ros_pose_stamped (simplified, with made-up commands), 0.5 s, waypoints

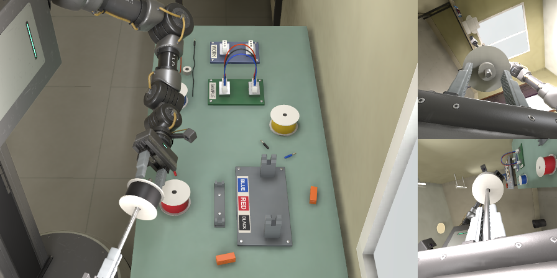R 440 -243 278, 0 100 6, 0 6 -100, 10. L 440 -47 286, 20 -97 9, -57 -4 82, 50. Base. Camera 822 -816 1358, -20 64 -74, 95 30 0
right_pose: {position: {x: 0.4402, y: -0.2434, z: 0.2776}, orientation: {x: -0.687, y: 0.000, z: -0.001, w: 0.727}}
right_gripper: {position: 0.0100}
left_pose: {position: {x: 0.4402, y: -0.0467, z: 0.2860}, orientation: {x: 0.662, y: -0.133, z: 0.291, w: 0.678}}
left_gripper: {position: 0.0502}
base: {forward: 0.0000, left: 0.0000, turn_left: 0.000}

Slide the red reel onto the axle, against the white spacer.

right_pose: {position: {x: 0.4397, y: -0.2426, z: 0.2793}, orientation: {x: -0.680, y: 0.000, z: -0.002, w: 0.733}}
right_gripper: {position: 0.0003}
left_pose: {position: {x: 0.4380, y: 0.0194, z: 0.2512}, orientation: {x: 0.736, y: -0.187, z: 0.293, w: 0.581}}
left_gripper: {position: 0.0987}
